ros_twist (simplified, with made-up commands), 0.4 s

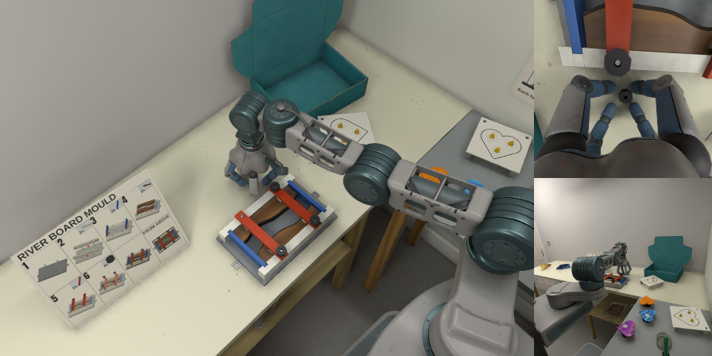R 656 27 21, 0 0 -100, 61 79 0, 38, tips 0 -29 157, 29 0 157, 0 29 158, -29 0 157. Base. Camera 111 435 1049, 43 -35 -83, -65 -76 -1

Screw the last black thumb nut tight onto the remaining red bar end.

twist: {linear: {x: -0.003, y: 0.007, z: -0.008}, angular: {x: 0.00, y: 0.00, z: 0.37}}
gripper: {position: 0.021}
thumb: {thumb_x: 0.000, thumb_y: 0.012, thumb_z: 0.000}
index: {index_x: -0.014, index_y: 0.000, index_z: 0.001}
middle: {middle_x: 0.000, middle_y: -0.014, middle_z: -0.001}
ring: {ring_x: 0.014, ring_y: 0.000, ring_z: 0.001}
cmd_vel: {linear: {x: 0.000, y: 0.000}, angular: {z: 0.000}}
